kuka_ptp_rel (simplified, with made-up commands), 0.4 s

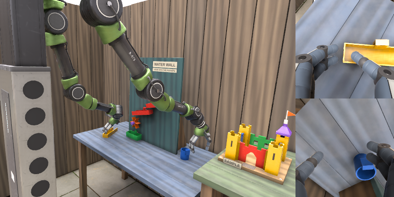R joints 10 32 38 -24 -35 -144, 676 -350 99, 0 -1 -100, -86 51 0, 78, tips 0 -48 146, 12 47 147, -12 47 146. L joints -3 10 59 -57 -57 -135, 493 347 63, -26 51 -82, 89 45 0, 22, tips 0 20 146, 12 -19 147, -12 -19 146. Torso joints 630. Base. Camera -308 -829 588, 72 67 -18, 69 -72 4

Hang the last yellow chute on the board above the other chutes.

R: GRIP(78.7)
L: PTP_REL {A1 0.86, A2 1.44, A3 -5.73, A4 -2.59, A5 2.95, A6 3.92}
